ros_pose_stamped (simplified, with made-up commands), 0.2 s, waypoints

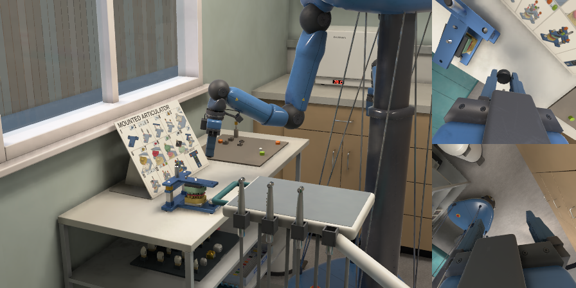R 319 -456 912, 0 0 -100, 0 -100 0, 94. L 172 621 954, 6 15 -99, 83 -56 -3, 31. Base. Camera -1419 1698 1563, 79 -55 -29, -57 -82 -1
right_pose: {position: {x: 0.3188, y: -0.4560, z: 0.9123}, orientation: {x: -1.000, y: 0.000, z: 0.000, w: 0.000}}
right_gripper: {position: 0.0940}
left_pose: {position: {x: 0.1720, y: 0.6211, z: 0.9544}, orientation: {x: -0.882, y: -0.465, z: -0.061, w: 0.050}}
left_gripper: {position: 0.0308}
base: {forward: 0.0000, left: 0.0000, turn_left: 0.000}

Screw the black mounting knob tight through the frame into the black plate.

right_pose: {position: {x: 0.3188, y: -0.4559, z: 0.9124}, orientation: {x: -1.000, y: 0.000, z: 0.000, w: 0.000}}
left_pose: {position: {x: 0.1390, y: 0.6646, z: 0.9612}, orientation: {x: -0.829, y: -0.556, z: -0.042, w: 0.035}}
left_gripper: {position: 0.0000}
